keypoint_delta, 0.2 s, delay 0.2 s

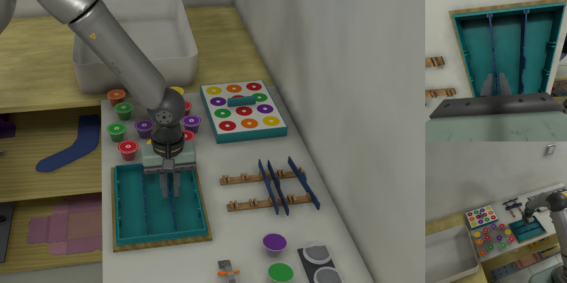R -87 811 890, 0 100 0, -99 0 -17, 14. Camera 843, 1 60 80, 100 -1 0

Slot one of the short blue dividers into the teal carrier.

R552456509501500501501500501
